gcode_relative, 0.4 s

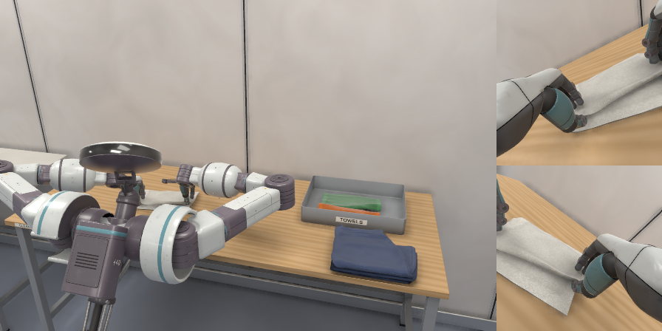R 779 76 839, 18 12 -98, 95 23 20, 26, tips 21 35 153, 30 81 154, 6 81 154. L 713 300 839, 22 -2 -97, -95 -24 -21, 26, tips 21 -35 153, 30 -81 155, 6 -81 155. Base. Camera -904 -743 1799, 88 27 -40, 28 -96 -2

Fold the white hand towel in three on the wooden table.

T1 G91 G1 X0.9 Y0.1 Z7.2 A-0.2 B1.4 C0.0 S29.4
T1 M100 (thumb) -0.1 -1.8 -0.1
T1 M100 (index) 0.0 2.5 0.0
T1 M100 (middle) 0.0 0.9 0.0
T2 G91 G1 X-0.4 Y0.0 Z6.9 A-0.2 B1.4 C0.0 S28.7
T2 M100 (index) 0.0 -0.9 0.0
T2 M100 (middle) 0.0 -1.3 0.0
